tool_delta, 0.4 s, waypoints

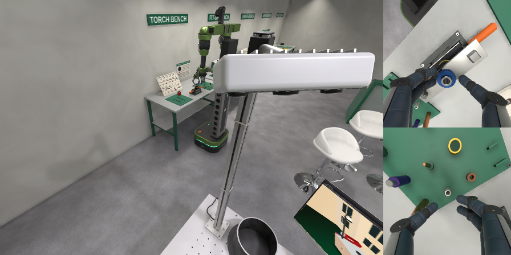R 190 982 2688, 0 100 0, 38 0 -93, 34, tips 0 -26 145, 12 26 146, -12 25 147. L 82 930 2436, 2 100 0, -100 2 -8, 42, tips 0 31 146, 12 -28 147, -12 -28 147. Base. Camera 1866, 1 59 81, 100 -1 0

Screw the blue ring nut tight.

R500500500500500499501t500499500i500500500m500500500 L500501499498500453481t500487496i500511497m500510497 B500500500
